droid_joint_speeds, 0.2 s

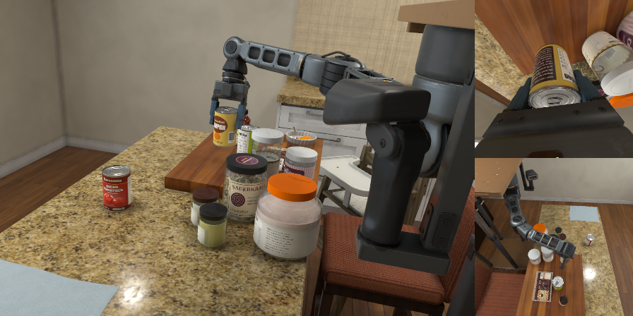R joints 72 93 -88 48 108 -99 -106, 786 -481 206, 3 31 -95, -99 11 0, 75. Torso joints 409. Camera 520 645 548, 18 -91 -37, -97 -22 8

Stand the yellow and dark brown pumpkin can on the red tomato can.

[-0.23, -0.02, 0.11, 0.09, -0.04, 0.23, 0.98, 0.41, 0.000]
